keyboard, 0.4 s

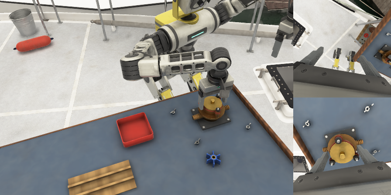R 197 718 645, 0 100 0, -95 0 -30, 88. L 488 601 804, 0 100 0, -83 0 -56, 110. Base. Camera 1642, -6 72 69, 100 8 0

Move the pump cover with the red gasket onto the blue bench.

R> x5
